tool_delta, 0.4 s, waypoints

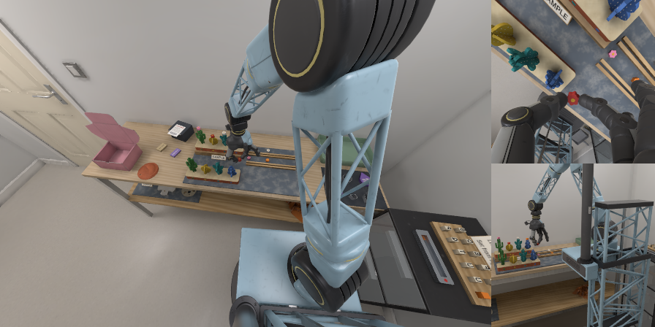R -32 659 521, -1 100 0, 85 1 53, 16, tips 0 -21 175, 30 99 174, 0 19 177, -30 96 176. Camera 1650, 0 81 59, 100 0 0

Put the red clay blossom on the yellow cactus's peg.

R561401490501500491485t500506498i500497502m500490496r500499501
